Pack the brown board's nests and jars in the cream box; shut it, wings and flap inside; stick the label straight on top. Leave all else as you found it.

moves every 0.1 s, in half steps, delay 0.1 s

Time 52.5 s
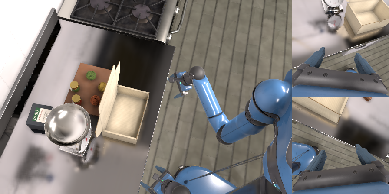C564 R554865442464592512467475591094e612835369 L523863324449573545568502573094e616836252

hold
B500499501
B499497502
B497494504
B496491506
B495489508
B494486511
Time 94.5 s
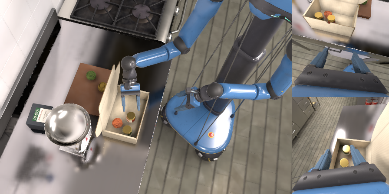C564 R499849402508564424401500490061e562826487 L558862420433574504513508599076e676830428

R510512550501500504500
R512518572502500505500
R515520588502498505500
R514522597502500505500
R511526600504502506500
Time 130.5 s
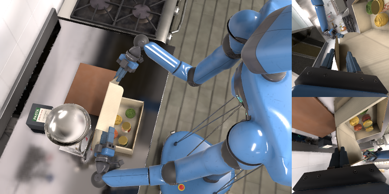C564 R478843440449564443575501434006e577828441 L475836367509507599435576500040e547821318

L506496443475490521500
L491494465473490522505
L483492477473490522500
L481494481473490522500
L482494479473490522500
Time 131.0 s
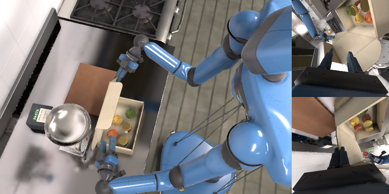C564 R478843440449564443575501434006e577828441 L472835359496530595423560478045e553824316

L483492477473490522504
L483492477473490522500
L482492479473488522503
L482492479473488522500
L482492479473490522500
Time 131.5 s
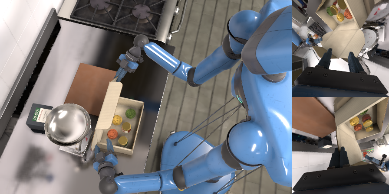C564 R478843440449564443575501434006e577828441 L467833352478551583416534457052e556825317

L481492476473490522500
L480492478473490522504
L478496484473490522500
L477504494475490521500
L475526521484494514500
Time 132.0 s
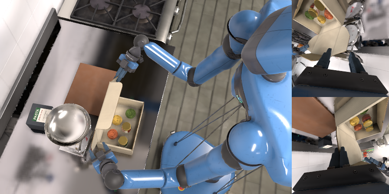C564 R478843440449564443575501434006e577828441 L461832348458564565417503444056e559826319

L477544547494498504490
L489546554
L506538549500498500476
L524524534
L537512526503502499460
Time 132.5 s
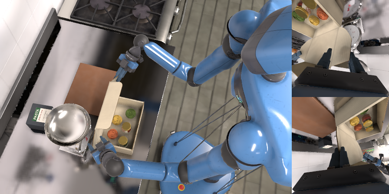C564 R478843441449565443575501434006e577828441 L460842359456565562418499442039e563827322

L527504518503502499461
L511504510
hold
R497500497
hold
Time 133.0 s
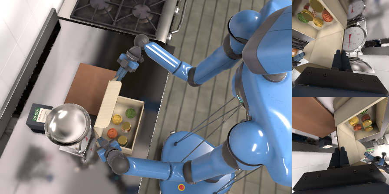C564 R479843441449564443575500434006e577828441 L463842360456564562418500442003e566828323

hold
L502506507
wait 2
R500500494500506500500 L505506510501496498500
R501500492500516500500 L508506513501488498500
R504500489500524500500 L514506516501484498500
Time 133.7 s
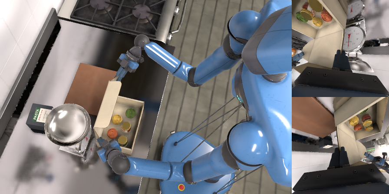C564 R479843440447564445572500431006e580828439 L464842361453564560421499439002e568829323

R507500488500530500500 L515506518501480498500
R505500485500534500500 L515506518501476498500
R505500485500536500500 L513506517501474496500
R504500484499536502500 L511506517501474496500
R504500484499536502500 L509506516501472496500
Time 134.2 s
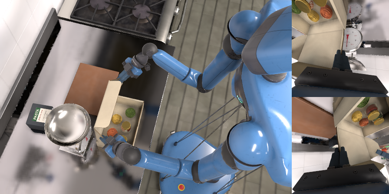C564 R481843438432564464547500412006e593831432 L466842363438564546440499420002e578831324

R503500486500538500500 L509506516501470496500
R501500485500538500500 L509506516501472498500
R501500485500536500500 L507506515501472498500
R499498485500536500500 L508508513501472498500
R500500483499538502500 L510508512501472503500
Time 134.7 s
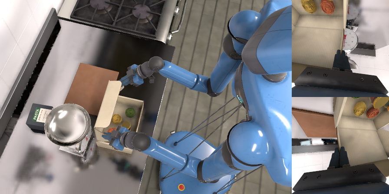C564 R482843434424564491513501401006e602831429 L468842366427563525467499406002e582831325

R502500484501536504500 L515512512504472508500
R506502483501536509500 L520514509506476513500
R508502484500534513500 L524516504507480517500
R514502484501530520500 L527518501507484522500
R520504486501526526500 L530522500508488526500
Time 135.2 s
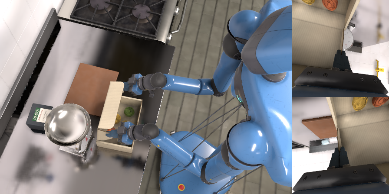C564 R484845430421558518478500402006e608831431 L473844368415552509491502400002e591831321

R526510488504518531500 L530524498508492531500
R529514489504512536500 L531526496506496532500
R531518492505506538500 L527528495506498532500
R531522492506502536500 L525530494504498529500
R529526491506500536500 L524532494503498527500
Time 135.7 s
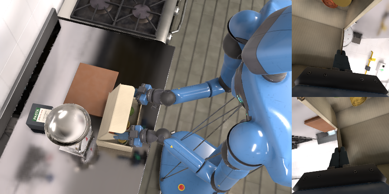C564 R492849427410530531466495406006e620829437 L481850368403523508494508400002e600830313

R526528492509498535500 L522530493504498525500
R522526493508498531500 L517526493503498520500
R517520493505500527500 L512522496502500518500
R512514496503500520500 L510516497503500514500
R508508496503500514500 L508512496503498510500
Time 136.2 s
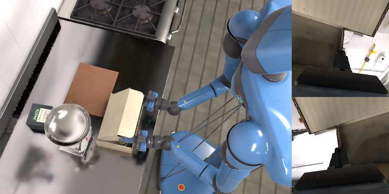C564 R498857426405502532468491406006e621828440 L486856367400501509491510401002e601830312

R505504498501500509500 L505506498501498504500
hold
hold
L501502498500498500520
hold
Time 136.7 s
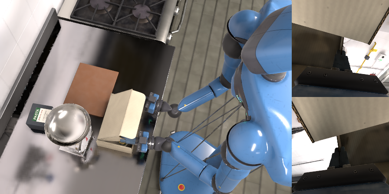C564 R498858426405497531469490405006e620828439 L486857367400497508492511401002e600830312

L501500498
hold
hold
hold
L504500499
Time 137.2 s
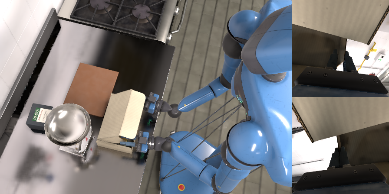C564 R498858426405498532469490406006e620828440 L486857366400497508492511401022e600830312

L531500492
L559500485498502499500
L581492487493504491500
L590482492485504484500
L572472507477508477500
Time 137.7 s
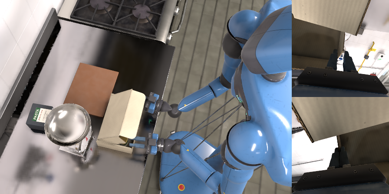C564 R499858426405497531469490405006e620828439 L503856364401505510491505401022e607826298

L549466522470512470500
L533464531467516469500
L526466535468520469507
L521468535470524470500
L516470538470526472513
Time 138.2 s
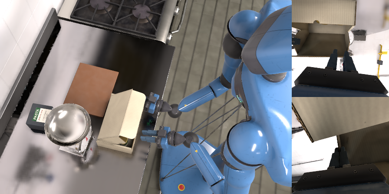C564 R499857425405497531469490405006e621828440 L513847371409537519472481406022e607824291

L511472540467530473500
L507474541466534475517
L500476540464540476500
L496480541461544479506
L490482541461548484500
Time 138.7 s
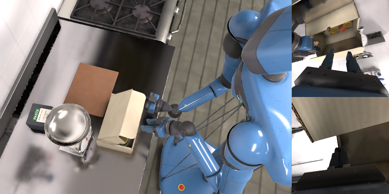C564 R499857425405497532469490405006e621828440 L515840383429564530437463431046e602829305

L482484538462550486507
L476484536464552489500
L473484535467554492505
L466484535469556493500
L461486533471556492500
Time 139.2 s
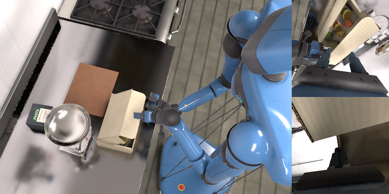C564 R499857425405497531469490405006e621828440 L508835393454581535411456485058e584831327

L460502528477550494500
L463522521482542498500
L477538511488524498500
R500500500500500500516 L492544504496508499500
L500528500
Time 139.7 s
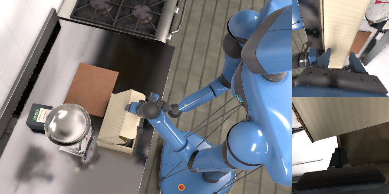C564 R499858425405497531469490405006e621828440 L500842398468588536411459520058e574829334

L501512498
hold
hold
hold
R501500498
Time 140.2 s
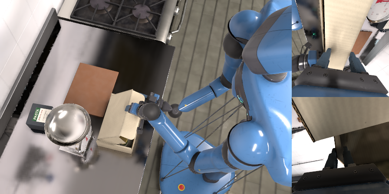C564 R499858426405497531469490405023e621828440 L500842398467587536411458520058e574829334

R525500496
R551500495501500498500
R564496506504500489500
R560486522506500479500
R529480538507500469500
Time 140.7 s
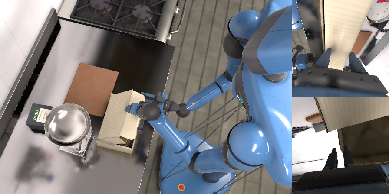C564 R512856427405505531468495405022e630824449 L500842398467587536411459520058e574829334

R496476547507500462500
R478476543506496466500
R472480537504494472500
R471484534503492475500
R466488528500490477500
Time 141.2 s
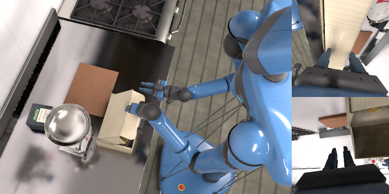C564 R508850438409531528473508404022e639822437 L500842398467587536411459520058e574829334

R463490527499490478500
R461494524499488478500
R451498523498484476500
R438498520497480473510
R429500513497474473500
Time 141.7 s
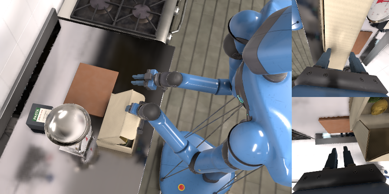C564 R496848445415551516488511401022e624828427 L500842398467587536411459520058e574829334

R428504506497470473518
R429510498499466474500
R429512489502464477508
R430516481506460479500
R433518474506456479509
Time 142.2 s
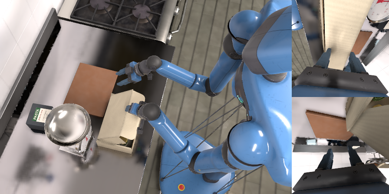C564 R474851443430570487528511405055e593831431 L500842398467588536411459520058e574829334

R436522466507454481500
R440526461508450484509
R445530457509448488500
R449534454508444490504
R454542450508442490500
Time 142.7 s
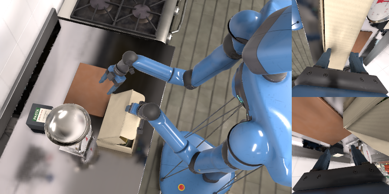C564 R460858433450580465568511428070e566824437 L500842398467588536411459520058e574829334

R461546448509442493500
R468552448508442496500
R470556447505444498500
R479556452505456498500
R490552462503472499500
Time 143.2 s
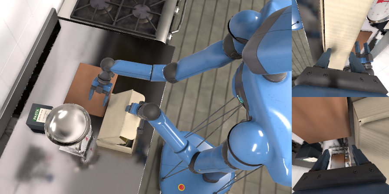C564 R451874417478584450596510475070e543811437 L500843398467588536411459520058e574829334

R497546473503484499500
R500536483
R502522490
hold
hold
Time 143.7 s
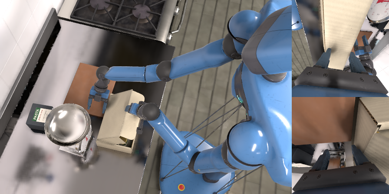C564 R451880414480584450597510479070e538807436 L500843398468588536411459520058e574829334

R503502499500498500500
R505502498 L498506499
R505502498 L497524501500498500500
L495544502499496502500
L489562502499496502500
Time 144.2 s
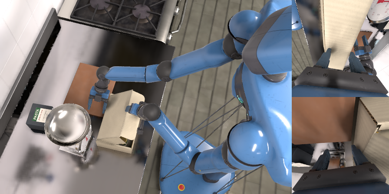C564 R451880414479584451597512480068e538807435 L501845398465587536412457519057e576830332

L480572503499498502500
L467574503499498496500
L459570508500500489500
L459554513500502489500
R495508502500500500500 L492504505501502498500
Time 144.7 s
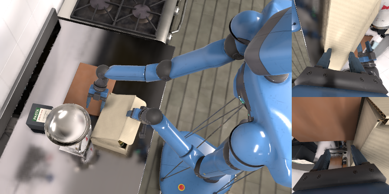C564 R449878415477584451597515480066e537806436 L501852396463587534412456517055e580830329

hold
L489510507501502498497
hold
hold
L490502509503508499500
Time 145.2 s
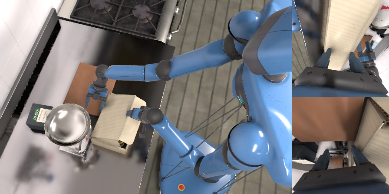C564 R448879415476584452597516480069e537806436 L501852396463586534412455517054e580831329

R503508499499502497500 L491498512503516499508
R503510499498508495500 L486496516504516501500
R501508503496512492500 L481494517504512501513
R501506503496512492500 L481494517502510501500
R502504501498512495500 L482494515502508501500
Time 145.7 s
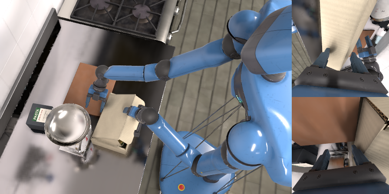C564 R448881416477584452596510473070e537805436 L497851399467586539415455526068e577830332

R502502501 L488496510
hold
hold
hold
R501500498 L496508499499498497495
R500498494 L495516496496496492491
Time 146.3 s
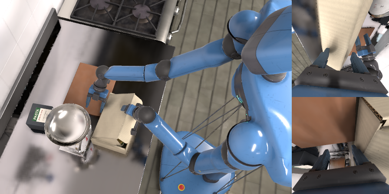C564 R448881416476584452595509470070e537806436 L496851400468586540415455527068e574829333

L493520495496498492500
L492520497499500497490
L491520497
L489520496
L488520498
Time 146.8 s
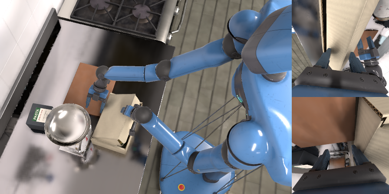C564 R448881415476584452595510470070e538806436 L494855400471587538413459527058e573829333

L487516500
L489510500
L494504500
hold
hold
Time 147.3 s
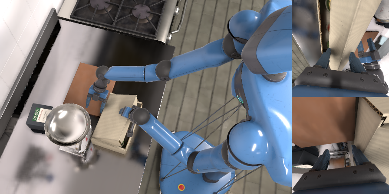C564 R448881415476584452595509470070e538806436 L492858400471588538413459527058e573829334

hold
L503518497502500507500
L508534495504500512503
L511540493505500517500
L513540494503500514520
L522528491
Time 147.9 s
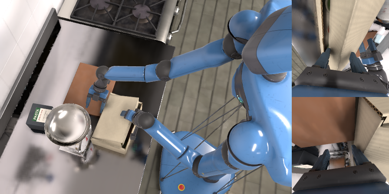C564 R448881415476584452595510470070e538806436 L495866399462583541418450526076e581831328

L530514487499500497514
L536518488495500490500
L536524489495500485504
L531532490497500486500
L526536492496500488500
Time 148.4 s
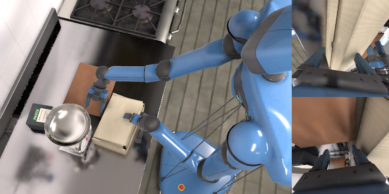C564 R448881415476584452595509470070e538806436 L504872396469587539414457527094e585831325

L519538494496500488500
L514536497497500490500
L507522498
L504508499
hold
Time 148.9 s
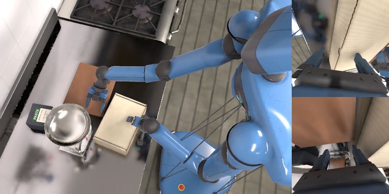C564 R448881415476584452595509470070e538806436 L506878395473589537412461528094e585831325

hold
hold
R496486518 L503486499
R493470536 L503468497
R499454549 L502454490
R508442554 L501450479
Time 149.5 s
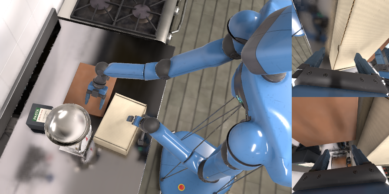C564 R447875422476584452595510470070e538806439 L506872394473589537412462528094e585831325

R512442549 L505458470
R512450543 L505470468
R510462531 L502478471
R505472521 L502482477
R502484511 L500490487
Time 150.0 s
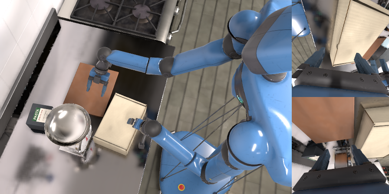C564 R450862433476584452595510470070e542809443 L507863386473589537412462528094e588831323

R501496504500500500500
hold
hold
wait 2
L501500498
R499498497 L499502497
